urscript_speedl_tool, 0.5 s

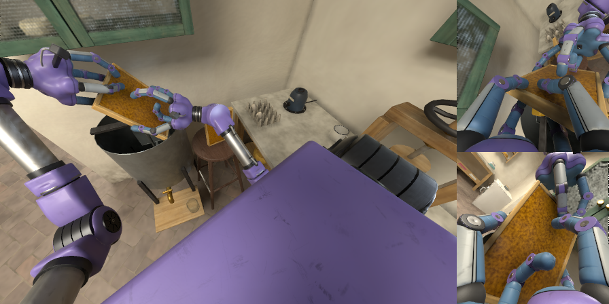R -310 355 463, -100 -8 3, 5 -17 98, 179, tips 0 -83 180, 64 0 179, -4 115 176, 25 1 114. L -377 263 481, 47 50 73, 82 6 -57, 33, tips 0 26 179, 27 1 179, -1 -26 179, -26 -1 179. Camera 721, 0 80 60, 100 0 0

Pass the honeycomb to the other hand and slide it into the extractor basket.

speedl(in_tool([-0.001, 0.000, 0.000, 0.00, 0.01, 0.00]), a=5) # right
rq_move(0) # right
set_thumb([0.000, -0.020, 0.001]) # right
set_index([0.000, 0.000, 0.000]) # right
set_middle([0.007, 0.001, 0.001]) # right
set_ring([-0.001, 0.000, -0.001]) # right
speedl(in_tool([-0.002, 0.000, 0.000, 0.00, -0.01, 0.00]), a=5) # left
rq_move(251) # left
set_thumb([0.000, -0.035, -0.024]) # left
set_index([-0.043, -0.013, -0.033]) # left
set_middle([0.004, 0.047, -0.036]) # left
set_ring([0.044, 0.016, -0.036]) # left
